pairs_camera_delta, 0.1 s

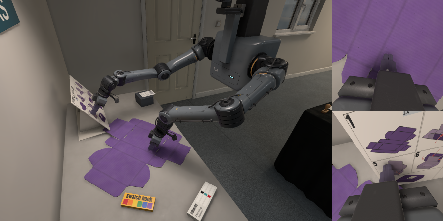R -439 10 1074, -54 80 26, -39 -51 77, 0. L -87 213 1022, -39 73 56, 20 -53 83, 0. Base. Camera 760, 2 -84 -55

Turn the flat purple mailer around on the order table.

R: position x=+1 y=+1 z=+2 rotation rx=+0.1 ry=+0.1 rz=+0.0 | L: position x=+8 y=+4 z=+9 rotation rx=+0.2 ry=+0.5 rz=-0.6 grip=+5 | base forward=+0 left=+0 turn_left=+0.0
